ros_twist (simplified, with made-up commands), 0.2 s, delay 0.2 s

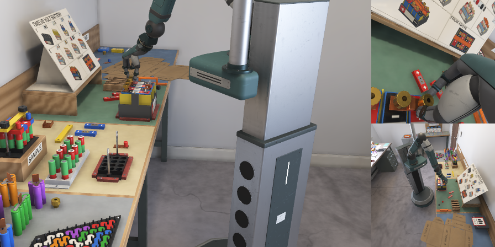R 556 142 953, 0 -1 -100, 97 25 0, 12, tips 16 27 125, 15 63 125, 7 45 70. Base. Camera -884 1055 1431, 71 -60 -37, -63 -77 4

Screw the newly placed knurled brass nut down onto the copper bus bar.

twist: {linear: {x: 0.000, y: 0.000, z: 0.000}, angular: {x: 0.00, y: 0.00, z: 0.00}}
gripper: {position: 0.006}
thumb: {thumb_x: -0.046, thumb_y: 0.030, thumb_z: -0.002}
index: {index_x: 0.042, index_y: -0.031, index_z: -0.002}
middle: {middle_x: 0.000, middle_y: 0.000, middle_z: 0.000}
cmd_vel: {linear: {x: 0.000, y: 0.000}, angular: {z: 0.00}}
